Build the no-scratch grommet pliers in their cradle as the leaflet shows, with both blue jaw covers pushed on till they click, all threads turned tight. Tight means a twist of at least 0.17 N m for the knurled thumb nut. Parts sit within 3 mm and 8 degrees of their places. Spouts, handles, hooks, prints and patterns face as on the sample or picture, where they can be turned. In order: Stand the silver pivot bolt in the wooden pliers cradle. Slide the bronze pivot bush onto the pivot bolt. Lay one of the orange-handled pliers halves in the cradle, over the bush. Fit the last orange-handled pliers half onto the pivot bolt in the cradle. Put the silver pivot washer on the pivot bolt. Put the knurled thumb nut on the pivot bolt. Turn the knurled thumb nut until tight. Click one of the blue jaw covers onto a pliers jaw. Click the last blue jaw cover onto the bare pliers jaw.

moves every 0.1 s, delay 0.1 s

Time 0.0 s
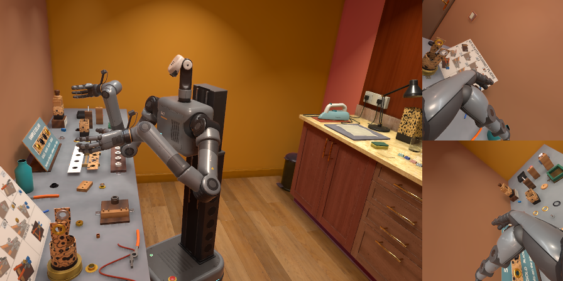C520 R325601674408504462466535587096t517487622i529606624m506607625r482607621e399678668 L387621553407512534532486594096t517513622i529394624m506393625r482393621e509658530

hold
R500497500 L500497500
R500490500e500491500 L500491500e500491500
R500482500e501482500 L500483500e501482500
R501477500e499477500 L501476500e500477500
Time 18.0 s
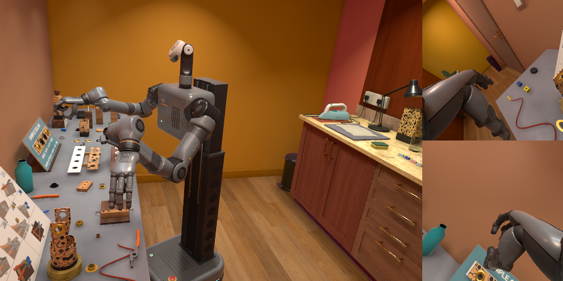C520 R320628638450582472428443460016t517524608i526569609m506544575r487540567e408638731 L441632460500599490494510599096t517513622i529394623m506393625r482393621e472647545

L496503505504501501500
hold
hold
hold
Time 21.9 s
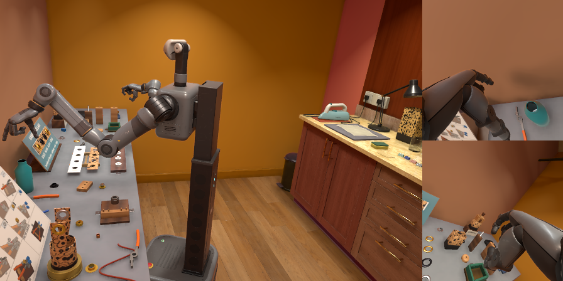C520 R381628776448582525426443536016t517524608i526569609m506544575r487540567e512638755 L305633578495600499579505561071t517513622i529395623m506456575r487460567e390646602

R501499500 B503500415
B503500416
B504500417
R500500500 B504500419
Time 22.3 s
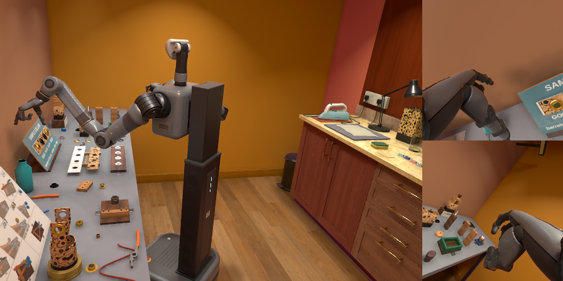C520 R417628797456582537438443553016t517524608i526569609m506544575r487540567e538638744 L292633625495600500592505539071t517513622i529395623m506456575r487460567e381646627

B503500421
B502500423
B503500427
B503500431
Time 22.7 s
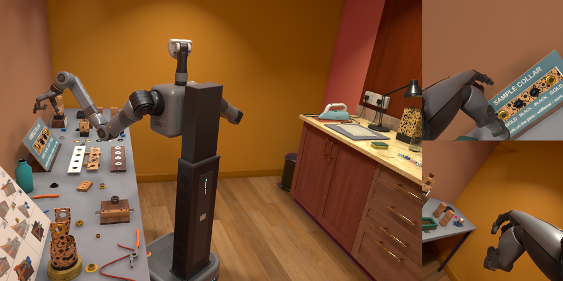C520 R454628808466582546452443566016t517524608i526569609m506544575r487540567e558638729 L292633671495600501598505517071t517513622i529395623m506456575r487460567e379646651

B503500435
L499501499 B502500438
B502500443
R500500499 B502500448
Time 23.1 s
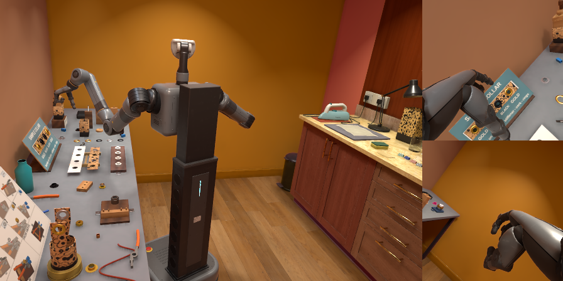C520 R482628811475582551464443574016t517524608i526569609m506544575r487540567e569638717 L299633703495600502600505499071t517513622i529395623m506456575r487460567e380646666

B502500454
B502500458
R499499500 L499500499 B502500463
R499499500 B501500469
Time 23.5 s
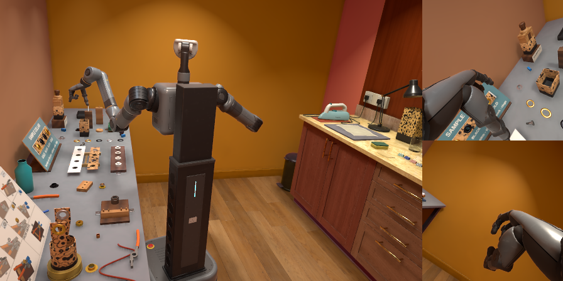C520 R508629809483582555476443579016t517524608i526569609m506544575r487540567e580638701 L310633732495600503598505483071t517513622i529395623m506456575r487460567e385646683

B501500475
B501500480
R499500500 L499500499 B501500486
R498500501 L499501499 B500500492
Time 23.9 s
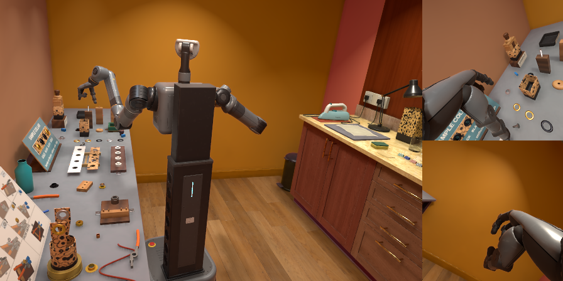C520 R520628807487582556482443580016t517524608i526569609m506544575r487540567e583638695 L316633744496600503597505476071t517513622i529395623m506456575r487460567e387646689

hold
hold
hold
hold
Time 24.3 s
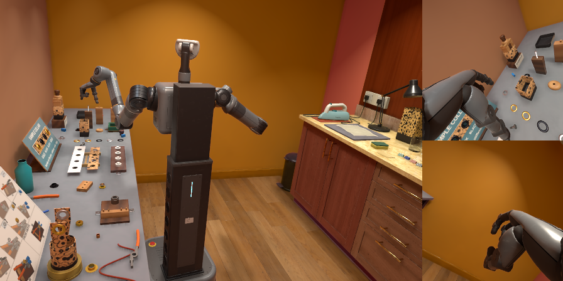C520 R521628806488582556483443580016t517524608i526569609m506544575r487540567e583638695 L317633745496600503597505475071t517513622i529395623m506456575r487460567e387647689

hold
L498508497t500496501i499509501
L496518493500499500500t500491502i499514502
L493530489500498500500t500489501i499516497
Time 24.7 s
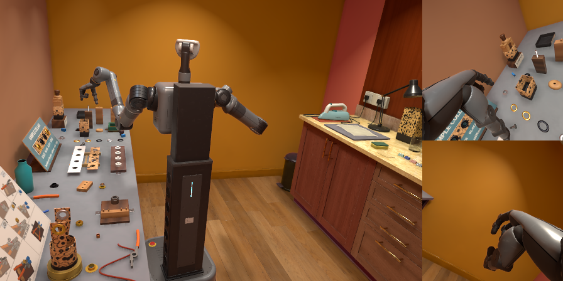C520 R521628806488582556483443580016t517524608i526569609m506544575r487540567e583638695 L316637743496600503597505476063t517509623i528403625m506456575r487460567e388649687

L491537486500497500500t500488500i499513492e502519476
L490543484500497500500t500489495i499512486e499521469
L490546483500497500500t500488488i499511487e502520470
L490548483500497500500t500488485i499510492e506518472
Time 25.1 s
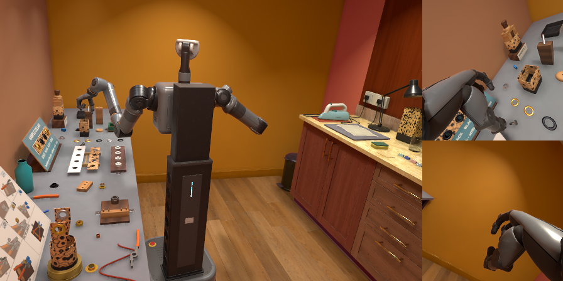C520 R520628806488582556483443580016t517524608i526569609m506544575r487540567e583638695 L312655737495600503598505480038t517493619i527422612m506456575r487460567e390657676

L490548484500497500500t500489488i499510497e504516470
R501500500 L491548485500497500500t500489494i499511500e501514469
L491549486t500489498i500505500
L493549488501498500500t500489500i500505500
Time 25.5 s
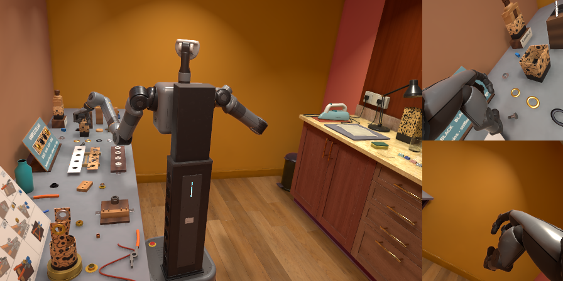C520 R521628806488582556483443580016t517524608i526569609m506544575r487540567e583638695 L309676730496600502599505484018t517479608i526433609m506456575r487460567e392663664

L495547491t500500499i500502499
L498537495t501495498i499510496m500500497r500500497
L499526498t500502500i500501500m500500499r500500499
L500515500t500499501m500500501r500500501
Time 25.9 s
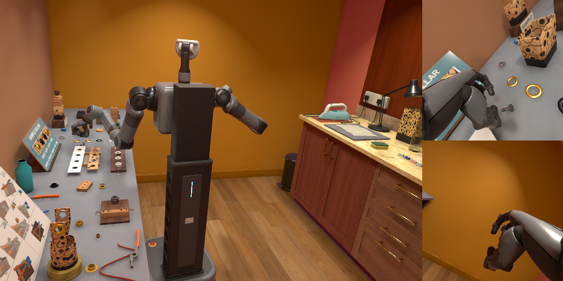C520 R521628806488582556483443580016t517524608i526569609m506544575r487540567e583638695 L307692727496600503599505485010t518474607i525439607m506456574r487460565e395665660

L500507500t499498501m500500502r500500502
L500502500t500498499i500502499m500500501r500500501
L500501500t501490496i499510495m500500497r500500497
R499500500 L500500499t500498500i500501500m500500499r500500499
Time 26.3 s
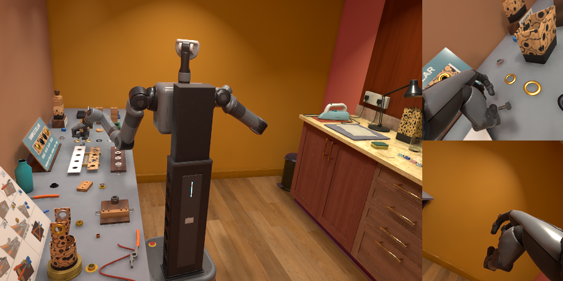C520 R521628806488582556483443580016t517524608i526569609m506544575r487540567e583638695 L307695727495600503599505485007t517471606i525440607m506456574r487460566e395666659

Lt500500501i500496502m500500501r500500501
Lm500500502r500500502
Lr500500501
L500500500
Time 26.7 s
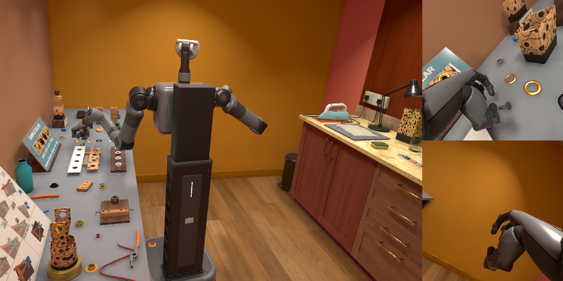C520 R520628806488582556483443580016t517524608i526569609m506544575r487540567e583638695 L307695727496600503599505485008t517471607i525436609m506456575r487460567e395666659

hold
L499501500500499500500
L499508500499497500500e495499496
L499515500499495501500e492499492
L499516499500496501500e496499494
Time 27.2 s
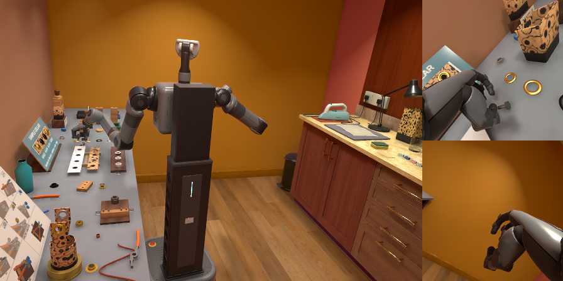C520 R520628806488582556483443580016t517524608i526569609m506544575r487540567e583638695 L307697727495600502599505488008t517471607i525436609m506456575r487460567e395666659

L500514499500497500500e500500498
L500511500
L500509500
L500508500
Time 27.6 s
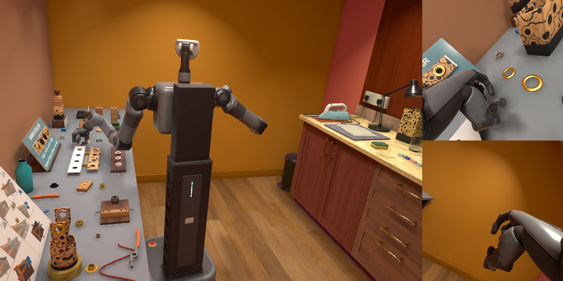C520 R520628806488582556483443580016t517524608i526569609m506544575r487540567e583638695 L307703727495600502600505492008t517471607i526436609m506456575r487460567e394666657

L501508500
R501500499 L501505501
R501500500
L500500500
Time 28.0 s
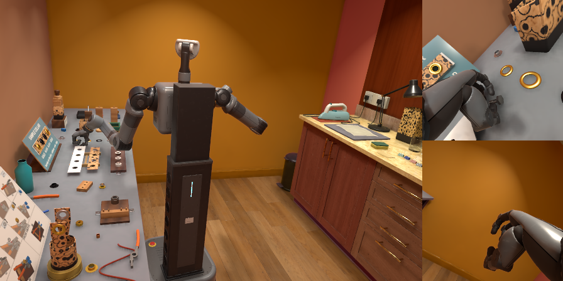C520 R521628806488582556483443580016t517524608i526569609m506544575r487540567e583638695 L307706727495600502600505492008t517471607i526436609m506456575r487460567e394666657

hold
Lt500497500i500503500
L499500499t500495500i500505500
hold
Li500505500
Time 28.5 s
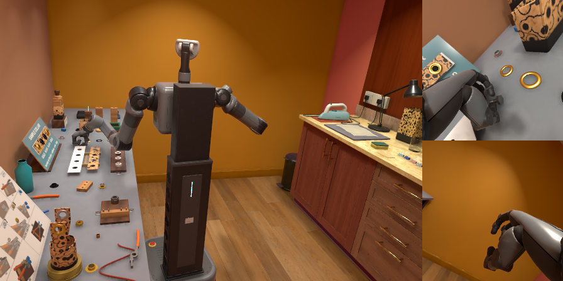C520 R521628806488582556483443580016t517524608i526569609m506544575r487540567e583638695 L307706727495600502600505492002t517467607i525440609m506456575r487460567e394666657

R499500500 Li500505500
Lt500498500i500505500
Lt500497500i500505500
Lt500497500i500503500
